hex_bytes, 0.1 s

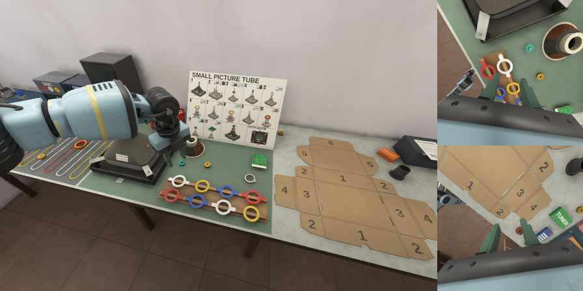R 592 390 181, 0 100 0, 72 0 69, 42. L -143 431 378, 0 100 0, 72 0 69, 42. Base. Head 0 44. Camera 553, 0 70 72, 100 0 0

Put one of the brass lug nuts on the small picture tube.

8008008008008008009D38008008008008008009D3864758819800800
